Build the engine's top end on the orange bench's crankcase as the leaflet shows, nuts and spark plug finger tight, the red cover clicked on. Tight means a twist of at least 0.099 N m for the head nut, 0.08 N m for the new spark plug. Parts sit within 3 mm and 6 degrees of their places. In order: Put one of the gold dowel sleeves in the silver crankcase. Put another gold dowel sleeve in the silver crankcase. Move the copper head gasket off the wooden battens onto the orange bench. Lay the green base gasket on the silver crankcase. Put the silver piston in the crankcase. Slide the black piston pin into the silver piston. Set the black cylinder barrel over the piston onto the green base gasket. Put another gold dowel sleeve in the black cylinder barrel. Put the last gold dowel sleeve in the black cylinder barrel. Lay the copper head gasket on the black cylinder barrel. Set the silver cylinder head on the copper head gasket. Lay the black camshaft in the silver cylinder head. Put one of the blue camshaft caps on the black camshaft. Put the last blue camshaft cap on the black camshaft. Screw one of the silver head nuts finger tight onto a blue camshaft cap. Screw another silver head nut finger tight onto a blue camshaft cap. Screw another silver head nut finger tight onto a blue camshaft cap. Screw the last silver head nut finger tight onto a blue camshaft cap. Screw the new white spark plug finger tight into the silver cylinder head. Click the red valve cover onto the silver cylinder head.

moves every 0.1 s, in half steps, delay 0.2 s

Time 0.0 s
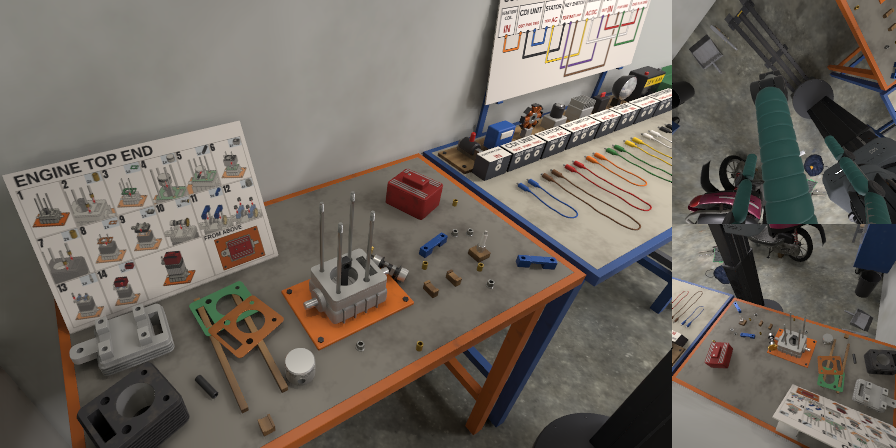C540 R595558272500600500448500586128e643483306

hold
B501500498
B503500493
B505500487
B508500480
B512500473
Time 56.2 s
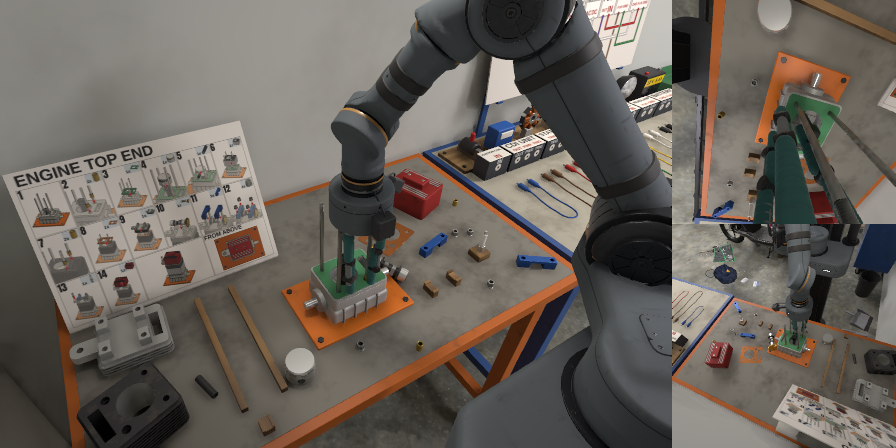C540 R514643384501600499400501499035e547525366

R500446500
R498428499
R498418499
R500412500
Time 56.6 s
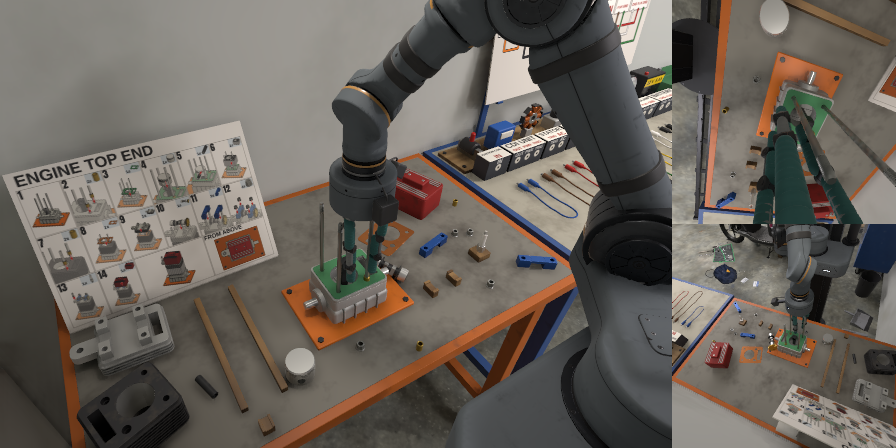C540 R514633384501600499400501499035e551521364

R500412500
R500414500
R500422500499500497500
R500442500
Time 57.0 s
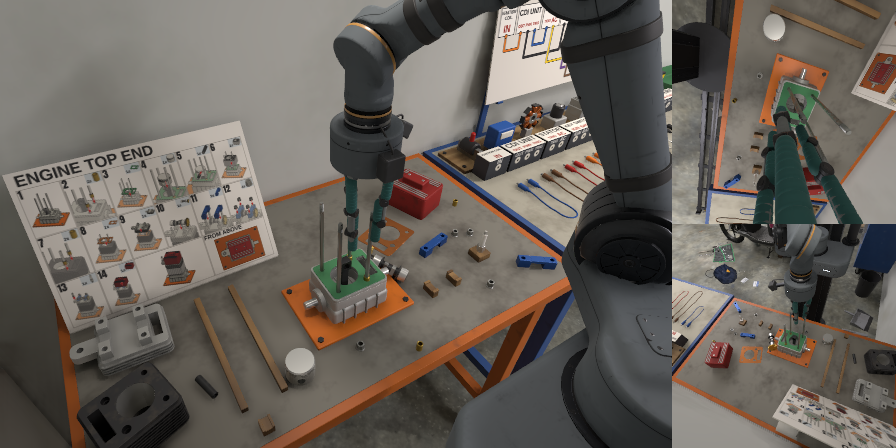C540 R514614384500600499400500499035e558514359

R498462499
R498482499
hold
hold
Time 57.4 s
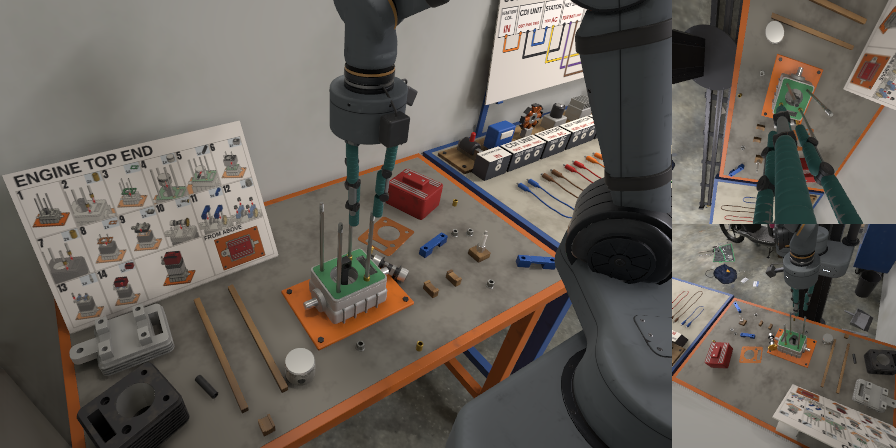C540 R514603384501600499400501499035e561511357

R491494490500504500540
R479488476500510500540
R461490458502516501540
R449500446502520501536
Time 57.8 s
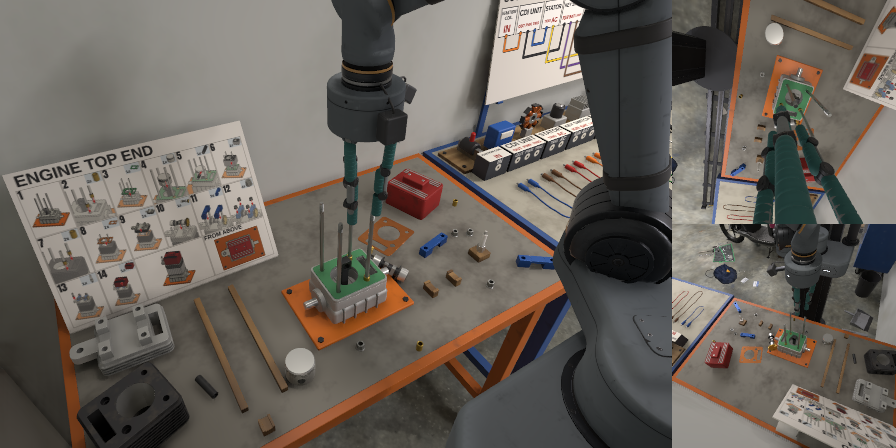C540 R513602382501600498400501501037e561511356

R449524444500522500500
R455552451500520500500
R466578462500514500500
R473594471501512503500
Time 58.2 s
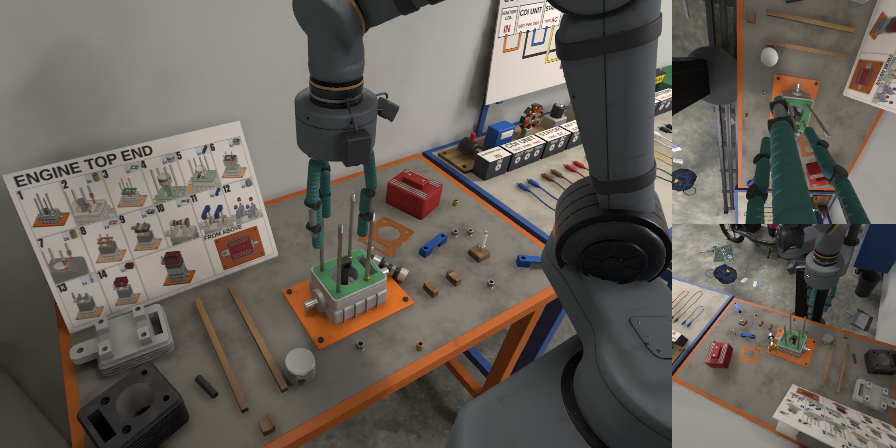C540 R502605372501600499401501516070e555512353

R477600473501510503500
R478600474499510502500e451542503
R477600473499510502500
R478598476501510503500
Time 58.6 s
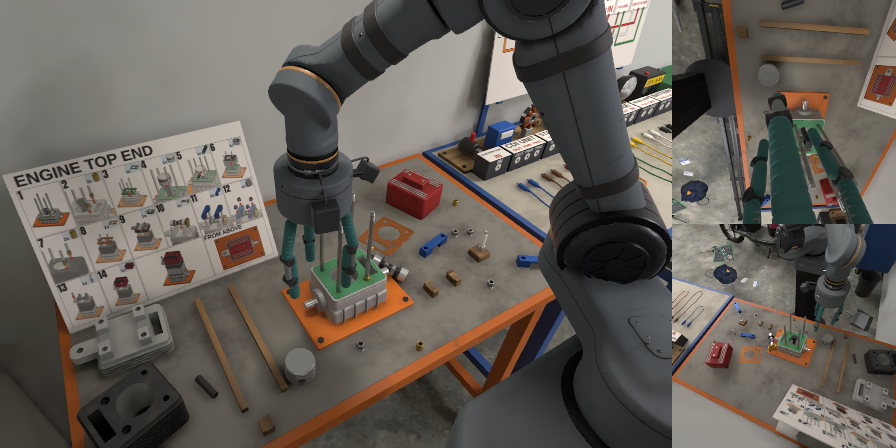C540 R496625365502600500403502525076e543517353

R478596476501510503500
R479588476499510502500
R485566483499506502500
R489542491500504504500
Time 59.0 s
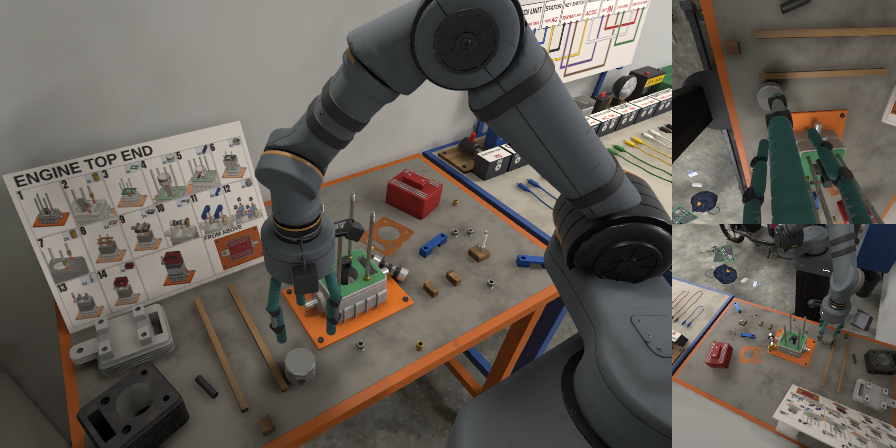C540 R492643360502600500405501532076e531527352

R495520496
hold
R500500500
hold
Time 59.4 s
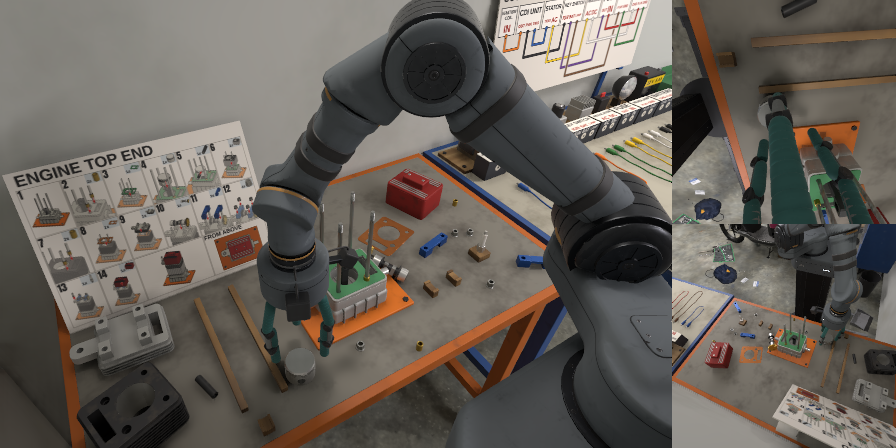C540 R489654357500600500406500535076e525534351

R500502500
R499508502
R499514502
R497524501
R498530499
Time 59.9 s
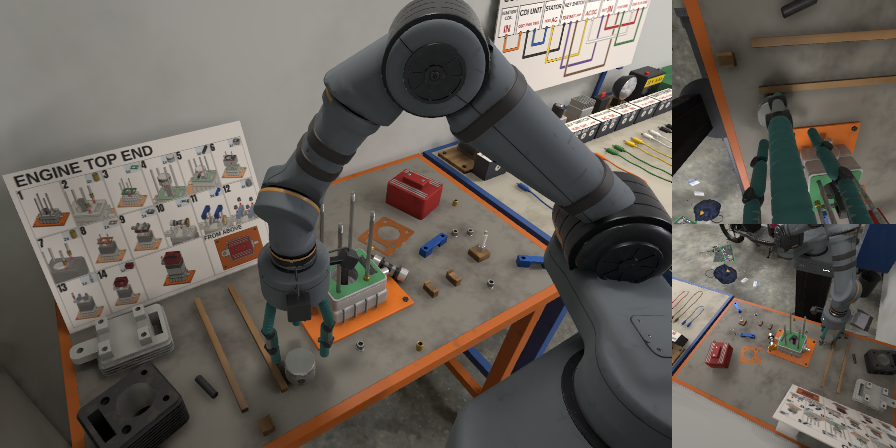C540 R489654357500600500406500535076e525534352

R498526499
R498518499
hold
R500502500
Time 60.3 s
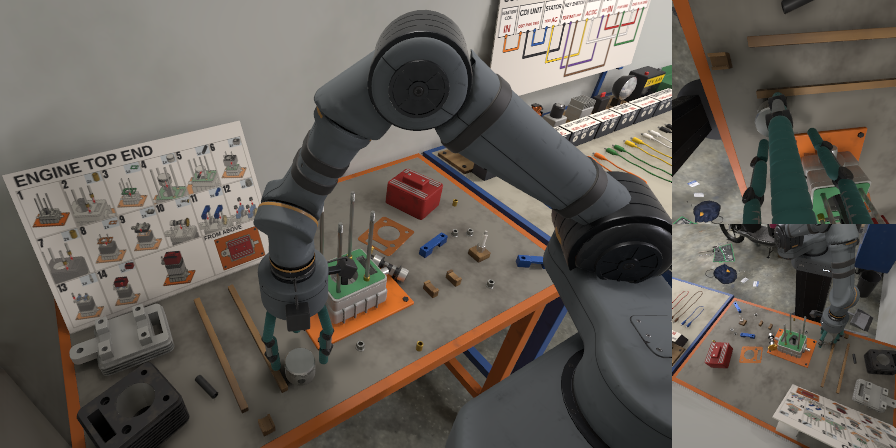C540 R489659357500600500406500535076e522538352

hold
hold
R500500500501500498460
R500500500501500498460
R500500500500500500460
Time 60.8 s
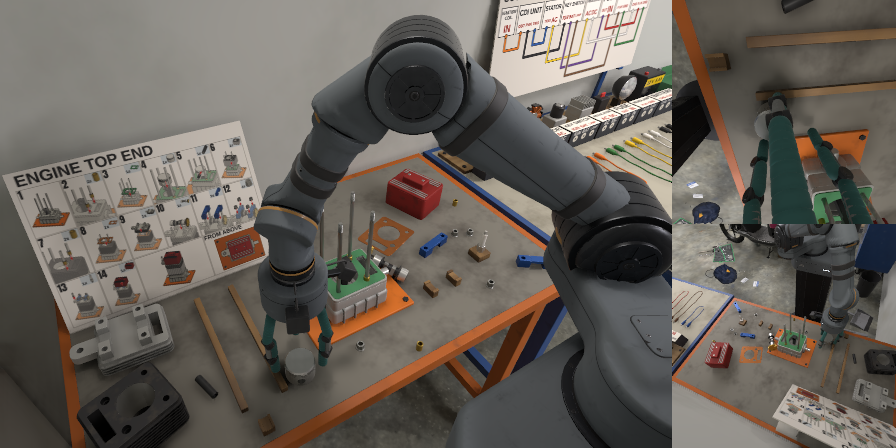C540 R489661357500600500406500535076e521538352

R500500500500500500460
R500500500500500500460
R500500500500500500490
R500500500500500500490
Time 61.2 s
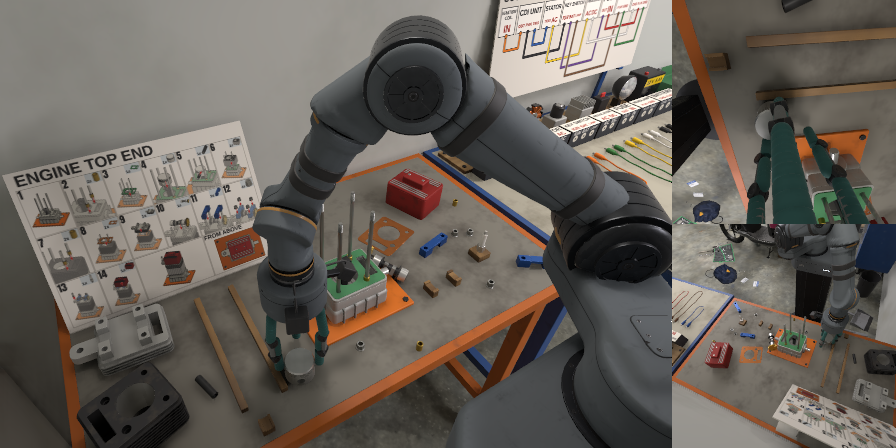C540 R489661357500600500406500535062e521539352

R500500500500500500490
hold
hold
hold
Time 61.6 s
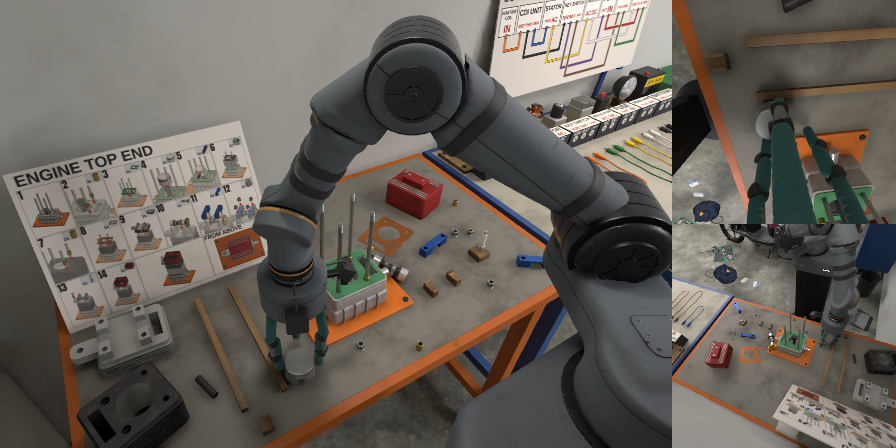C540 R489661357501600500406500535061e521539352

hold
R499492502
R501480503
R504456506500498500500
R506434511500496500500
R507414520498494499500
R511402526498492499500
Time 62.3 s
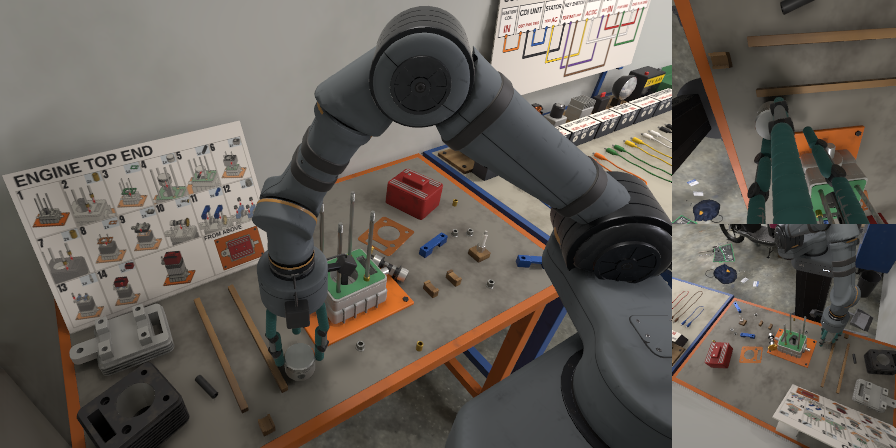C540 R489656358500600500406500534061e523535352

R511396531500492500500
R513394531501492498500
R513394531501492498500
R513396531501492498500
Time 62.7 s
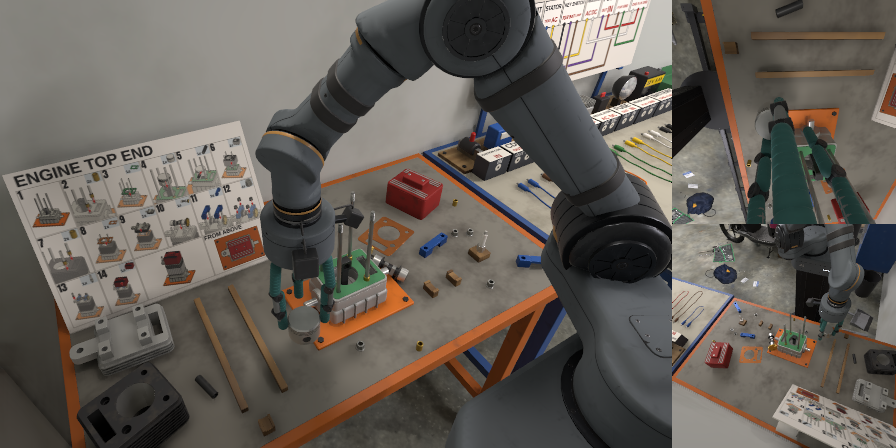C540 R491636363499600500404499530061e535523353

R513396531501492498500
R514396534501490498500
R515404541500488500500
R519418549500488500500
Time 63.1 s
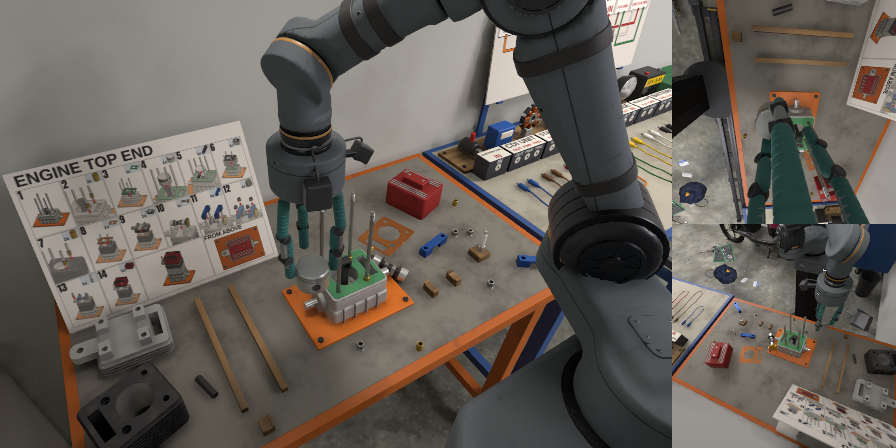C540 R494613370500600500403500524061e545515353

R527446565501484498500
R532474580501478498500
R535508584501478498500
R530534575500480500500
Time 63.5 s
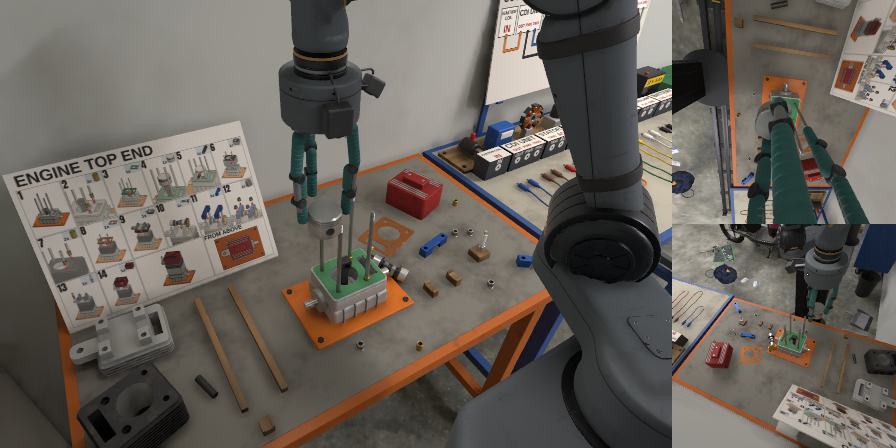C540 R498597379499600500401499516061e551512355

R521566550500486500500
R511588526
R502598510502498501500e491530522
R501596503
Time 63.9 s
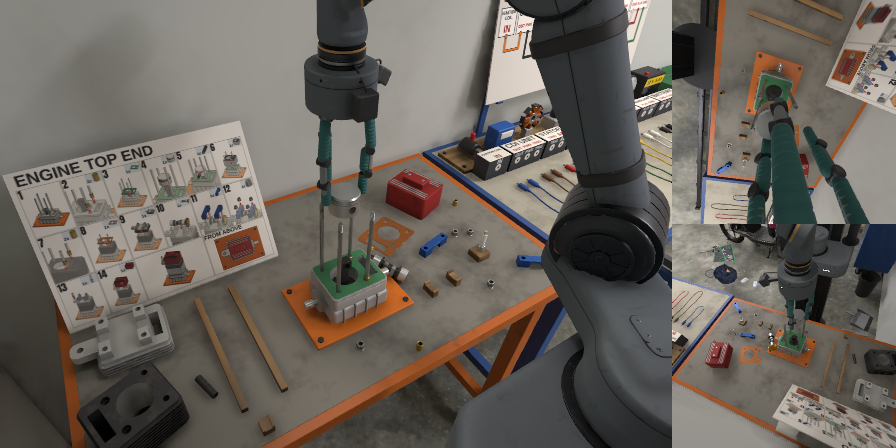C540 R505603396500600499400500499061e552515363

R503584499
R501566498
R499542497
R499522497
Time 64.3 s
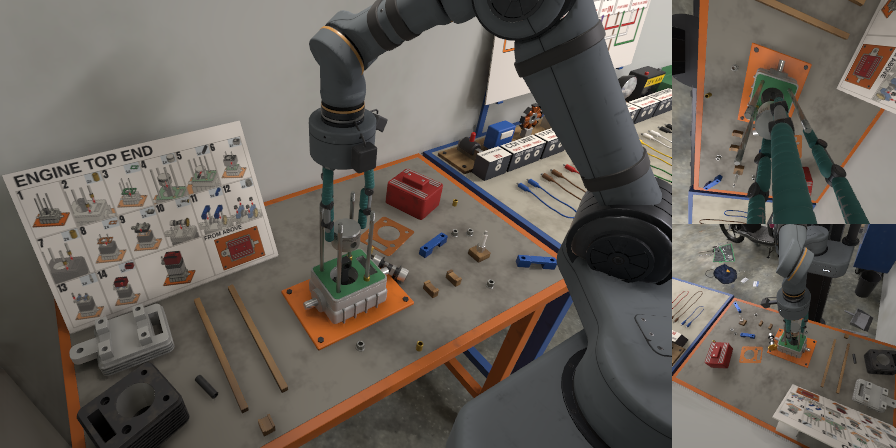C540 R506623397501600500400501498061e548522368

hold
hold
R500500500
hold
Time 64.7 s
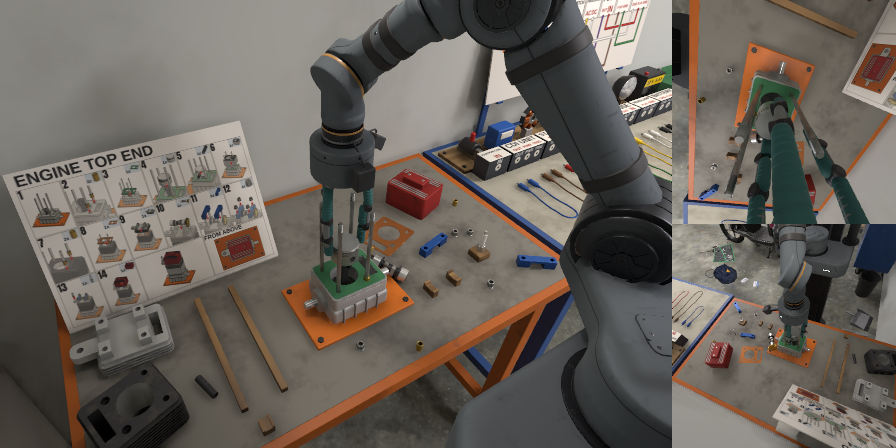C540 R506630397500600500400500498061e547524369

hold
R502502501
R503508499
R503510499
